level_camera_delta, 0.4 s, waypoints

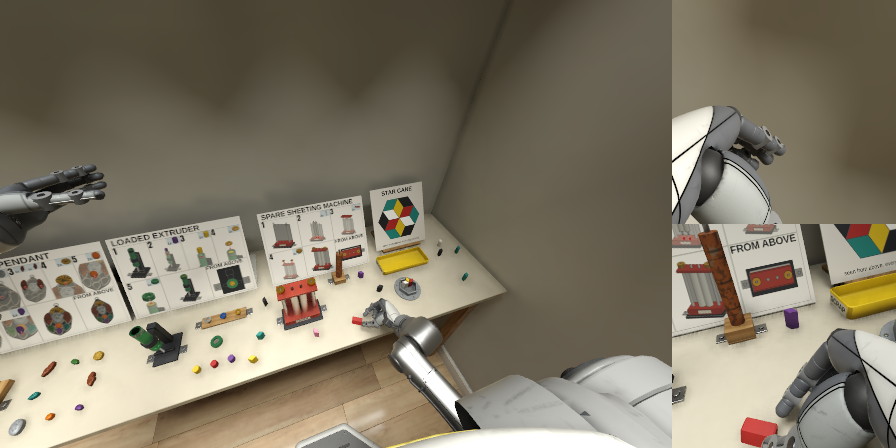R 105 763 356, -64 76 5, 21 11 97, 9, tips 16 33 134, 17 68 135, 7 47 80, -11 43 71. L -440 214 349, 72 1 69, 69 -12 -72, 104, tips 9 10 133, 25 -112 135, 7 -113 135, -11 -113 131. Base. Camera 800, 0 67 74, 100 0 0

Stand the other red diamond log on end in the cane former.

R496503501500500500503t500497500i500504500m500500501r500500500 L500500500500500500500 B500500500
